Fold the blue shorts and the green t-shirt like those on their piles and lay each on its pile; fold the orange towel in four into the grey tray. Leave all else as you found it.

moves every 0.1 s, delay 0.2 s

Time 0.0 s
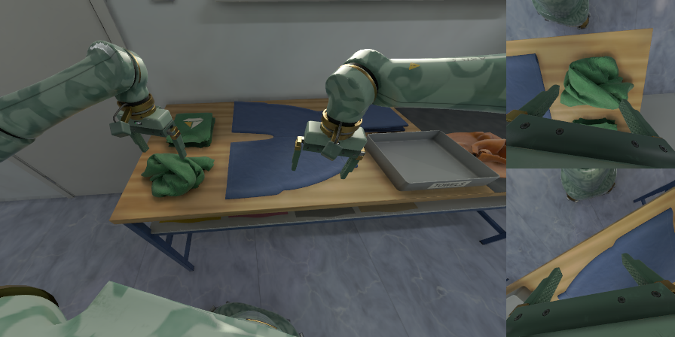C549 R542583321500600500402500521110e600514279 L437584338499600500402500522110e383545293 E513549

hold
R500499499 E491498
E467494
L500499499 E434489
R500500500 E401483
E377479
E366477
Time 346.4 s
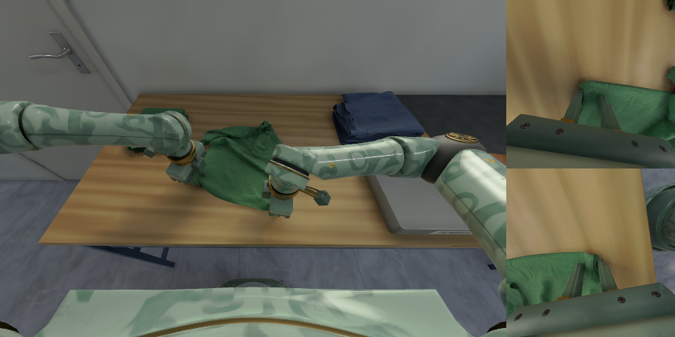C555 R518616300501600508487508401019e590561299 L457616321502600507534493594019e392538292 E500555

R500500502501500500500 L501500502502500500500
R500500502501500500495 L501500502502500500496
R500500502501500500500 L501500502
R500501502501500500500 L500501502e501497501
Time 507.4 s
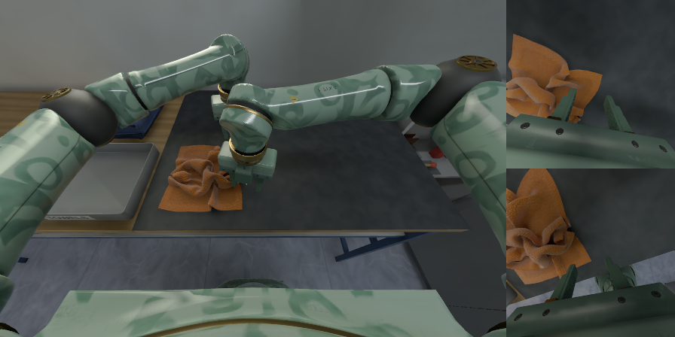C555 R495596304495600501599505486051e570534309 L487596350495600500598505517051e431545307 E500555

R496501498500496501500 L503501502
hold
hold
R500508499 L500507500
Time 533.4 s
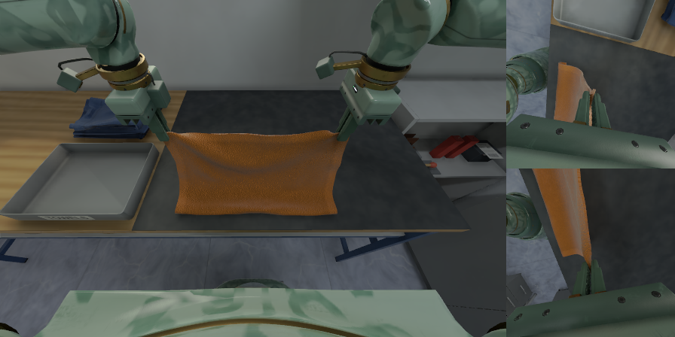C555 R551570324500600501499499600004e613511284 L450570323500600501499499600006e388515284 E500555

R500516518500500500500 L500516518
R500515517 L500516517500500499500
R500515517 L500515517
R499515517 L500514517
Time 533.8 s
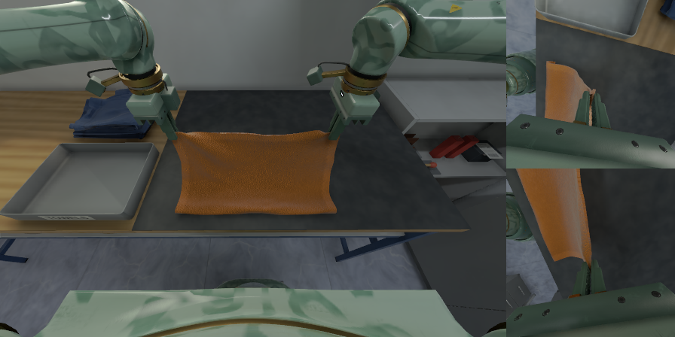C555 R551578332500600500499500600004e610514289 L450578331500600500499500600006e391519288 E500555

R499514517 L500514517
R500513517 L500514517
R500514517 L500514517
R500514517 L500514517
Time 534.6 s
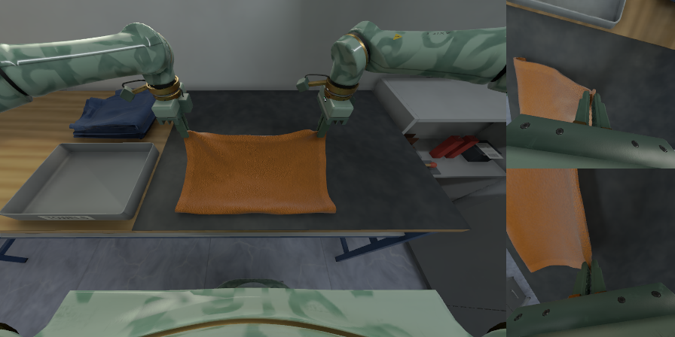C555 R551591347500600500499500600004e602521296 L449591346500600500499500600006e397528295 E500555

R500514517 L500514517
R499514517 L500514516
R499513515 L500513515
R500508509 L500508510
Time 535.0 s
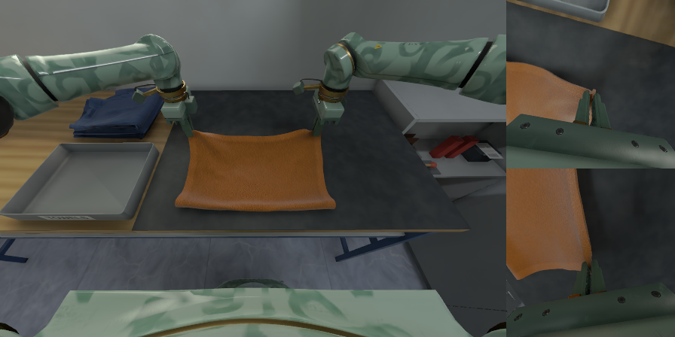C555 R551597354500600500499500600004e597525300 L449597353500600500499500600006e402533298 E500555

L500502503
hold
R500499499 L500499499500499500500
L500500500
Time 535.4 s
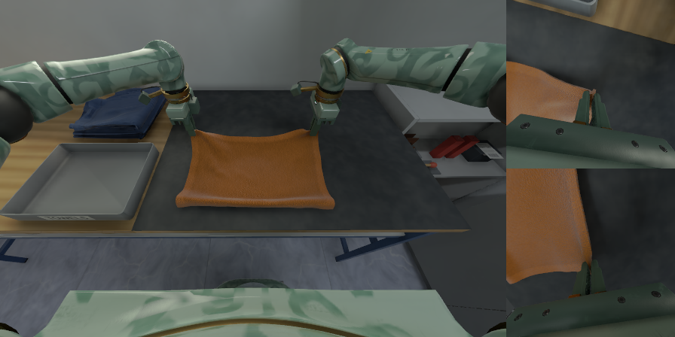C555 R551600358500600500499500600004e594528302 L449600357500600500499500600006e405536300 E500555

hold
hold
hold
L500499499
hold
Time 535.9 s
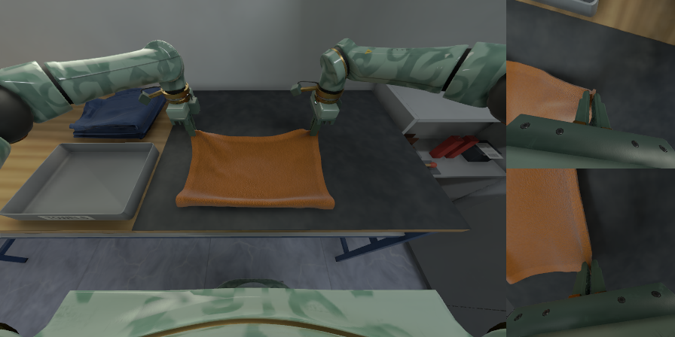C555 R551600358500600500499500600004e594528302 L449600357500600500499500600006e405536300 E500555

R500501502 L500500503
R500502508 L500502508501500500500
R500504512501500500500 L500504511
R500504513 L500505512501500500500
R500504512502500500500 L500504512
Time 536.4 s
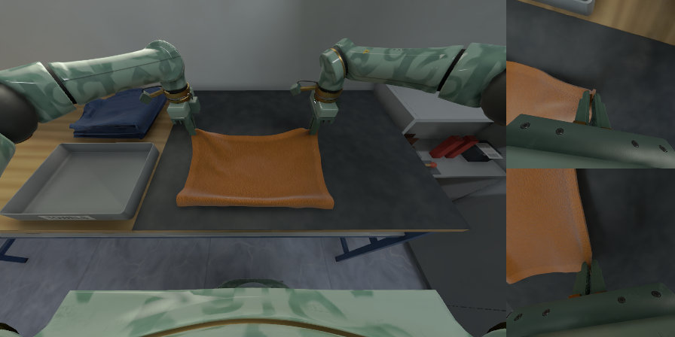C555 R551601360500600500499500600004e593529303 L449601359500600500499500600006e406536300 E500555

R500504512 L500504512502500500500
R500504512 L500504513
R500504512501500500500 L500504513
R499504513 L500504513501500500500
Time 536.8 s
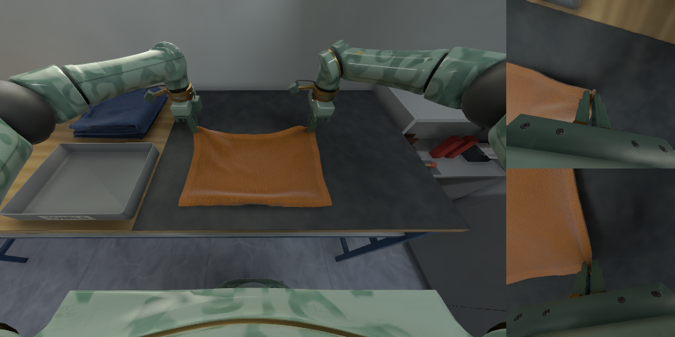C555 R551603366500600502499498600004e589531304 L449603364500600502499498600006e411538302 E500555

R500504513501500500500 L500504512
R499502509 L500503509501500500500
R500500504501500500500
L500499500501500500500
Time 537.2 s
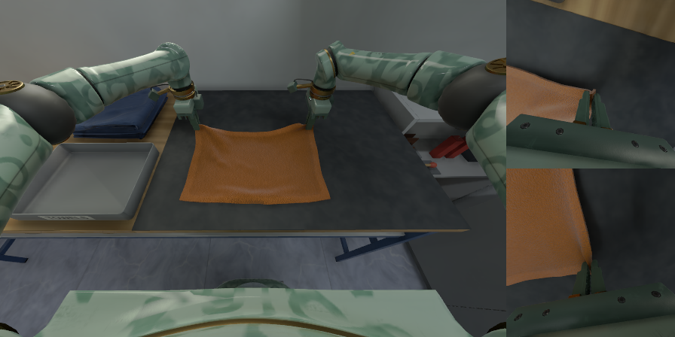C555 R551605371500600503499497600004e583533306 L449605370500600503499497600006e416540304 E500555

hold
hold
hold
R500499498 L500498499
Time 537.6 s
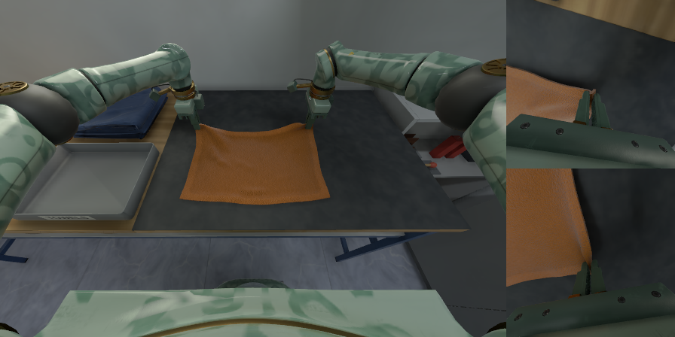C555 R551605372500600504499496600004e582534306 L449605370500600503499497600006e417541304 E500555

R501493494 L500492495
R502486490 L501486490
R503483487 L502483487
R504483487 L501483487
R503484487 L502483488e490486496
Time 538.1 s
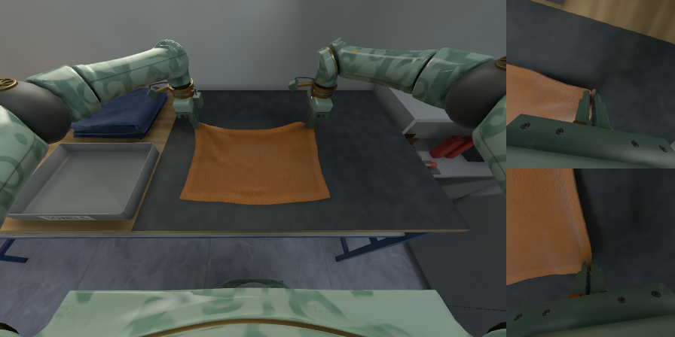C555 R551602370500600504499496600004e585532305 L449602369500600504499496600006e414539303 E500555

R503483487 L501484488
R503483487 L501483487
R503484487 L501484486
R502487485 L501486485
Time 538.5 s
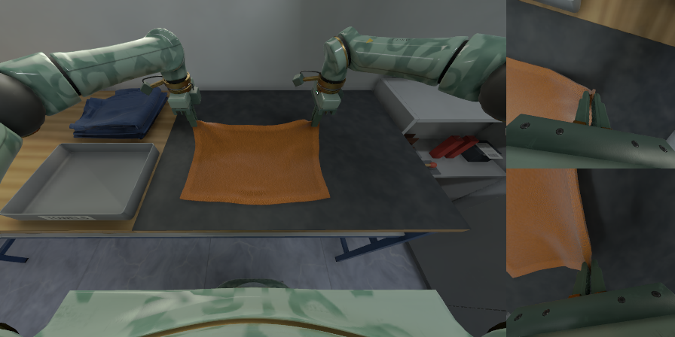C555 R552596365500600504499496600004e592527303 L450596364500600504499496600006e409534302 E500555

R501490482 L501489483500500500500
R500491480500500500500 L501491480
R500490480 L500491480501500500500
R501490480500500500500 L499491480
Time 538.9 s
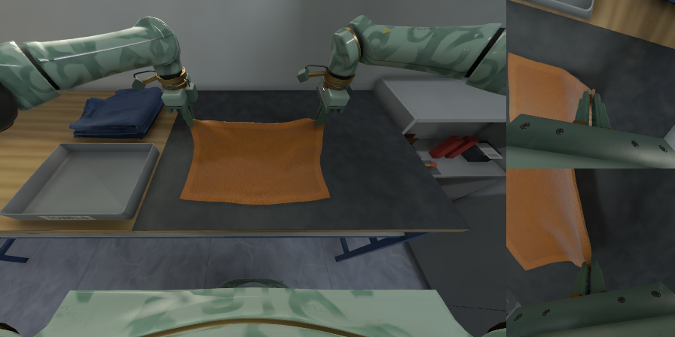C555 R553590358500600504499496600004e597523300 L451590357500600504499496600006e405530299 E500555

R501491480 L499491481
R500492480500500500500 L500490481
R500492480 L500492480500500501500
R500497480501500500500 L500497480501500501500
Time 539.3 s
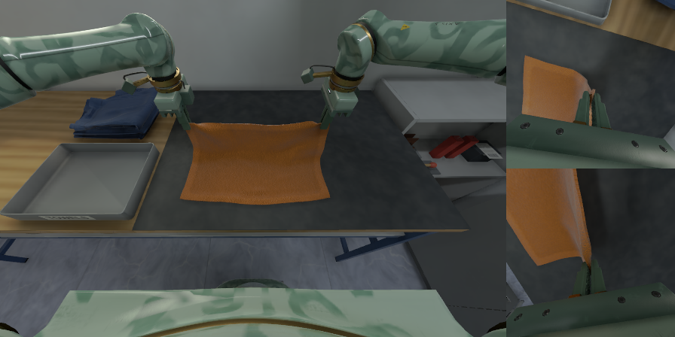C555 R553586350500600505499495600004e603520296 L451586349500600505499495600006e399527296 E500555

R500503481 L500503481501500500500
R500506481501500500500 L500507481501500500500
R500507480501500500500 L500508481501500500500
R501507480502500500500 L500507480502500500500
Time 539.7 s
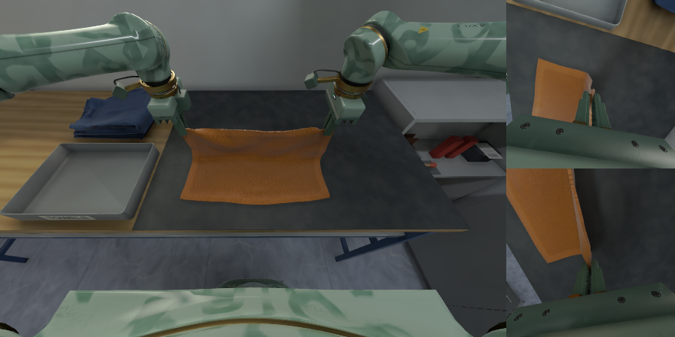C555 R553585342500600506499494600004e608519292 L451585341500600507499493600006e394526292 E500555

R501507481502500500500 L500506480
R500507481 L500507480502500500500
R500508481501500500500 L500508481
R500510483 L500510483501500500500
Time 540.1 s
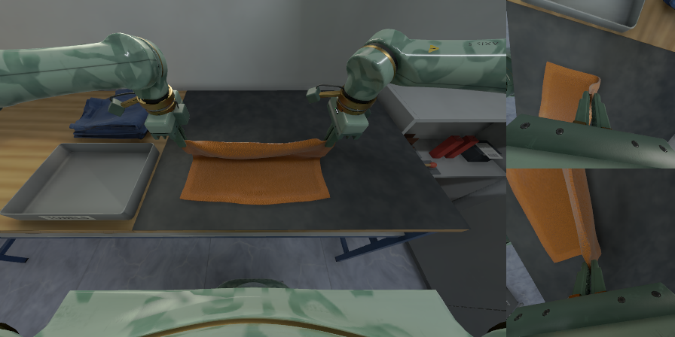C555 R554588334500600509499491600004e613520289 L451588333499600509499491600006e390527289 E500555

R500512485501500500500 L500512486501500500500
R500514486501500500500 L500514487
R500514486502500500500 L500514487501500500500
R500514486 L500514486
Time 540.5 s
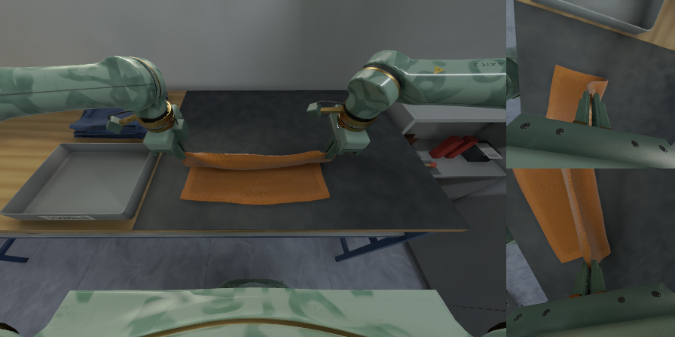C555 R554593327500599511499489599004e616523286 L451593326500599511499489599006e387529287 E500555

R500514487 L500514486501500500500
R500514487501500500500 L500514487501500500500
R500513487 L500513488501500500500
R500508492501500500500 L500508492
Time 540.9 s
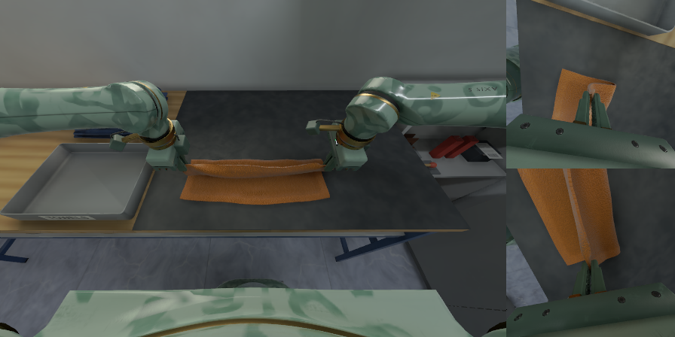C555 R554599321500599512499488599004e617526285 L451599320500599513499487599006e385532285 E500555

hold
R500500499 L500500499
hold
hold
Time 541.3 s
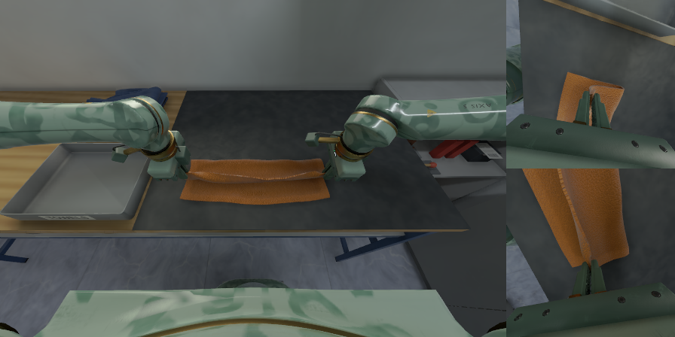C555 R554603318500599514499486599004e618528284 L451603317500599514499486599006e384535284 E500555

hold
R500499500
hold
hold
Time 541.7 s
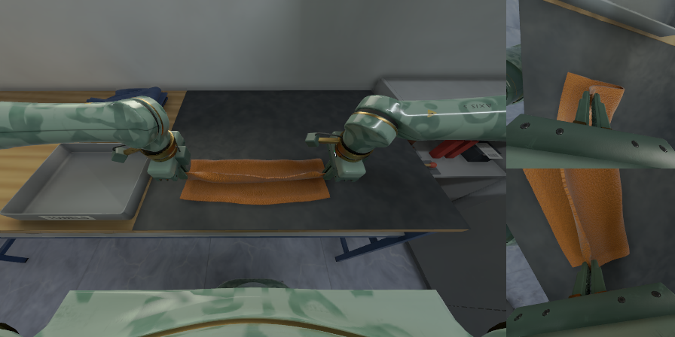C555 R554603318500599513499487599004e618528284 L451603317500599514499486599006e384534284 E500555

R500503497502500500500 L500503497502500500500
R500507495e501502499 L499507494
R500509494503500500500e501502499 L499508492502500500500
R500508494503500500500 L499508493503500500500
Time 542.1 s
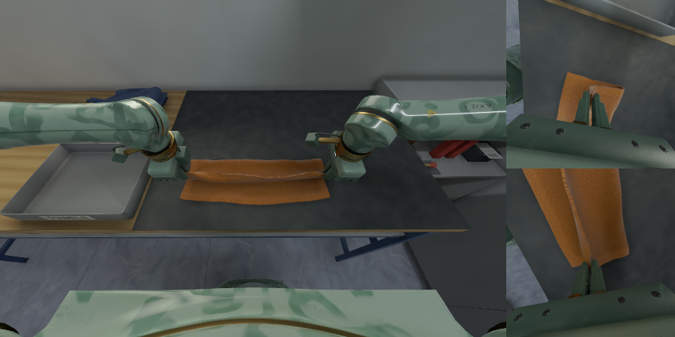C555 R554603317500599514499486599004e619528284 L451603316500599514499486599006e384535284 E500555

R500508494503500500500 L499509492503500500500
R500509494 L499509493503500500500
R500510494503500500500 L499509493503500500500
R500511495504500500500 L499511493503500500500
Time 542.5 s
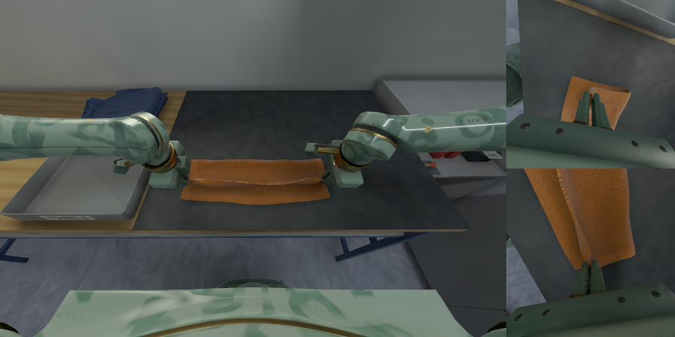C555 R554607315500598518499482598004e619530284 L451607313500598518499482598006e383538283 E500555

R500511494504500500500 L499511493503500500500
R500510494503500500500 L500510494503500500500
R500506496502500500500 L500506496
L500502498501500500500
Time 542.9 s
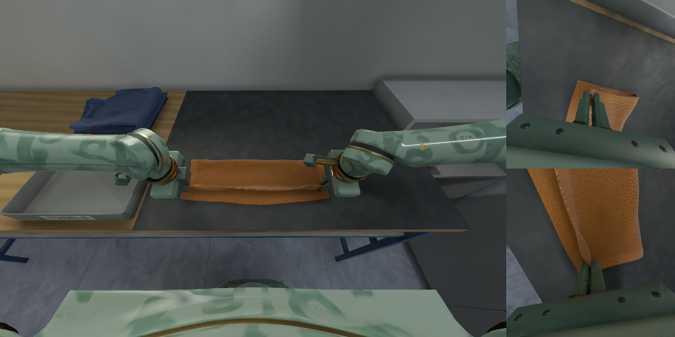C555 R554612313500597522499478597004e619533284 L450612311500598522499478598006e382541282 E500555

hold
hold
hold
hold
